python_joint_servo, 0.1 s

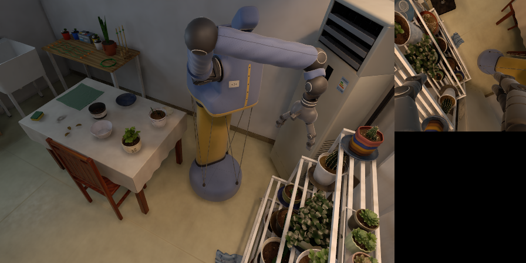R joints 139 22 -115 109 -71 40 -14, 670 -37 1386, 1 0 -100, -99 -14 -1, 149, tips 0 -86 176, 15 85 178, -15 85 178. Torso joints 813. Base. Camera 1147 -742 2140, -63 29 -72, 40 92 2
arm.servo_j([2.419, 0.381, -2.014, 1.898, -1.231, 0.693, -0.252])
arm.gripper.move(0.149)
arm.move_thumb(0.000, -0.086, 0.176)
arm.move_index(0.015, 0.085, 0.178)
arm.move_middle(-0.015, 0.085, 0.178)
torso.move(0.813)
base.move(0.000, 0.000, 0.000)

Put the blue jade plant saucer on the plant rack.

arm.servo_j([2.419, 0.380, -2.014, 1.898, -1.231, 0.692, -0.252])
arm.gripper.move(0.148)
arm.move_thumb(0.000, -0.086, 0.177)
base.move(-0.010, -0.002, -0.119)
